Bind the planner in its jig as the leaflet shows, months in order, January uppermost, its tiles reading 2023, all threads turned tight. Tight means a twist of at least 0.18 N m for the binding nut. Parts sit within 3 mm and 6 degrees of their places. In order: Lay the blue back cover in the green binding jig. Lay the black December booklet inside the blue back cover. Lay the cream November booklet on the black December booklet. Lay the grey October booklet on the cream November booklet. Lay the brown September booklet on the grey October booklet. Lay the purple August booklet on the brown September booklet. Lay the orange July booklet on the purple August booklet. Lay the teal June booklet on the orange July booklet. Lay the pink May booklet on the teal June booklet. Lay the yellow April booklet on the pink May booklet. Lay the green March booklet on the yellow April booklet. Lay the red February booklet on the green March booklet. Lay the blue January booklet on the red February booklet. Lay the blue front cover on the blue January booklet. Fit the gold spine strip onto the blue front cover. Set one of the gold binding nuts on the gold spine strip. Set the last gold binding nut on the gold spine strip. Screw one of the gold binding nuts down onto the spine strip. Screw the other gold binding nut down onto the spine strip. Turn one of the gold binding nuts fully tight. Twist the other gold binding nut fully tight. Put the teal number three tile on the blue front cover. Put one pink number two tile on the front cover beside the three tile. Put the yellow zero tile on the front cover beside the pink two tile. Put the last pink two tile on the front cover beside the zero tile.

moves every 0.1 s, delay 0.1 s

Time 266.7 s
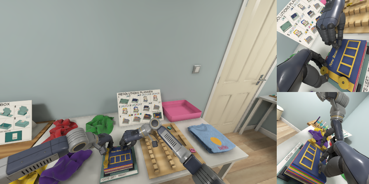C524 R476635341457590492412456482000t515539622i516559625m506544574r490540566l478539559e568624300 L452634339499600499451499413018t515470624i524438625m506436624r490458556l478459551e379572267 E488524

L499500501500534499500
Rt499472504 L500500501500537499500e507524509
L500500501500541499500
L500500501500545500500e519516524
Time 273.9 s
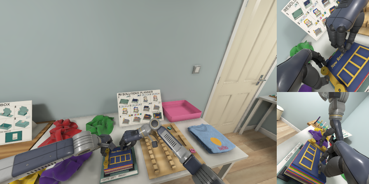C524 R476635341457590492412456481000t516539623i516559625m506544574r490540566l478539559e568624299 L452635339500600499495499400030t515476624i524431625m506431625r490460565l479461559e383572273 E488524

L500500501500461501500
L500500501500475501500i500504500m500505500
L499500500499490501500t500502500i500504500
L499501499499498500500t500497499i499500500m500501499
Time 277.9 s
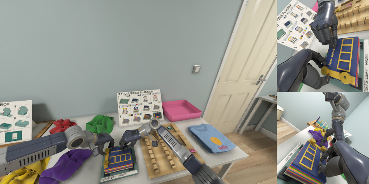C524 R476635341457590492412456481000t515539623i516559625m506544574r490540566l478539559e568624300 L451634339499600500447499415030t516475624i524431625m506431625r490460563l479461559e380561268 E488524

L500500501500466500500r500500502e503537510
L500500501500458500500r500500502e512545518
L499500501500452500500t499497500i500504500m500503500
L499500501501455501500t499496500i500505500
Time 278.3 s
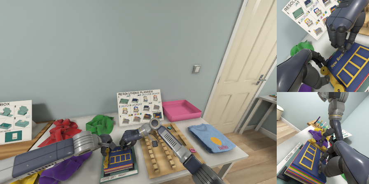C524 R476635341457590492412456482000t515539623i516559625m506544574r490540566l478539559e568624300 L452634339500600499498499400030t516475624i524431625m506431625r490460565l479461560e383575273 E488524

L500500501500462501500m500504500
L500500500500478501500t500496500i499504500m500504500
L500501500499492501500t501500500i499500500m500499501
Lt501495499i499502500m501500500r500500499l500500499
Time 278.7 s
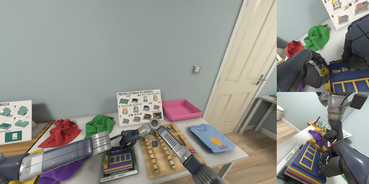C524 R476635341457590492412456482000t516539623i516559625m506544574r490540566l478539559e568624299 L451634339500600501549501413023t514473624i524436625m506435625r490460566l479461560e392580283 E488524

Lt501491498i499504499m500502499r500500497l501500497
L499501500500503500500t501492498i500503499
L499501500500516500500t500496499i500501499m500501499r500500497
L499501500500531500500t500495499r500500497l500500497e477495477
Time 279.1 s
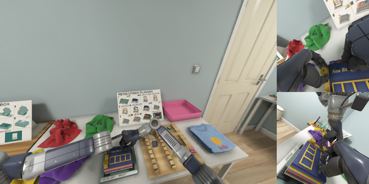C524 R476635341457590492412456481000t516539623i516559625m506544574r490540566l478539559e568624299 L452634339500600500549500413020t515471624i523437625m506435625r490460564l479461557e393580284 E488524

L499500500500542500500t500494498i500502499
L499500500499548500500t500492498i500503499m500502499r500500497e473486468
L499500500500545500500t500491497i500504499m500503499r500500497l501499498e480469476
L499500500500537499500t499490498i499504499m500504499l501499498e490461485
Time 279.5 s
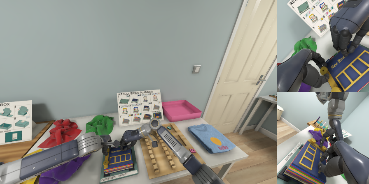C524 R476635341457590492412456481000t515539623i516559625m506544574r490540566l478539559e568624299 L452634339499600499493499400020t516471624i524437625m506435624r490460561l479461555e382577272 E488524

L499500501500533499500r500499497l500499498e494472490
Rt498472504 L499499501500532499500i499505499m500505499
L499499502500532499500t499490497l500499499
L499500502500532499500t499489497i499506499m500505499r499499499l500499499e499521500
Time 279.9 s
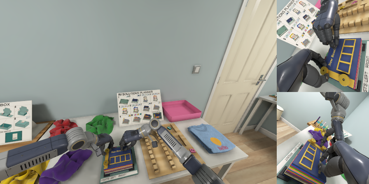C524 R476636341457590492412456481000t516539623i516559625m506544574r490540566l478539559e568624299 L451635338499600499443499418019t516470624i523437625m506435624r491459557l479460552e379567268 E488524

L499500502501534499500
L500499502501538499500e508525511
Rt499473504 L500500501500542499500t498489497r500499499l500499499
L500500502500547500500
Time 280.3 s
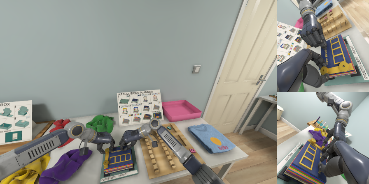C524 R476635342457590492412456481000t515539623i516559625m506544574r490540566l478539559e568624300 L451634339499600500410499457019t516470624i523437625m506436625r490458557l478459551e380576270 E488524

L500500502500552500500e531507536
L500500501500555500500
L501500501500555500500e543494539
L501500501499550500500
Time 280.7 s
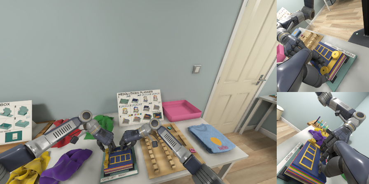C524 R476635341457590492412456481000t515539622i516559625m506544574r490540566l478539559e568624300 L451634339499600501405499531019t516470624i523437625m506436625r490458556l478458551e393580283 E488524

L501499501499543500500t497490497r500499500
L501499501500519500500t499495499i500503499m500502499
L501500501500488500500t500501500i500499500m500499500r500501500e492499496
Rt498473505 L501500500500465500500t500502500i500498500m500498500r500501500
